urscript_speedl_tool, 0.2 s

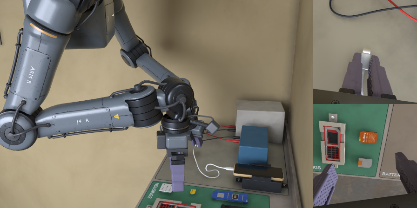R 39 439 768, 1 100 1, 1 1 -100, 94. L 143 571 1243, 28 83 47, 86 -1 -51, 15. Base. Camera 623, -1 31 95, 100 3 0

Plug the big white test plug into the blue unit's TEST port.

speedl(in_tool([0.000, 0.000, 0.000, 0.00, 0.00, 0.00]), a=5) # right
rq_move(0) # right
speedl(in_tool([0.017, 0.065, -0.012, -0.60, -0.03, 0.91]), a=5) # left
rq_move(255) # left
set_base([0.000, 0.000, 0.00])
